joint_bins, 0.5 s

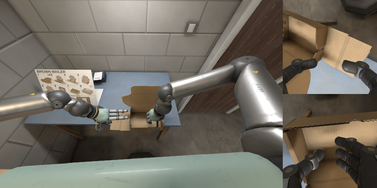R joints 90 31 -114 128 -67 -23 96, 384 -98 87, 15 8 -99, 3 100 8, 20, tips 0 -19 145, 23 18 147, 0 18 146, -23 18 146. L joints 88 68 -110 134 -46 -6 67, 369 154 133, 7 -49 -87, -13 86 -50, 40, tips 0 29 129, 23 -102 129, 0 -28 131, -23 -101 130. Torso joints 786. Base. Head -3 52. Camera 127 2 706, 61 -4 -79, -5 -100 0

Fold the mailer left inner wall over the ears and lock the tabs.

108 110 118 74 142 141 97 51 128 126 128 128 130 128 128 131 128 128 131 128 128 130 128 129 128 128 127 81 128 128 128 128 128 128 128 128 128 128 128 128 128 128 128 128 128 128
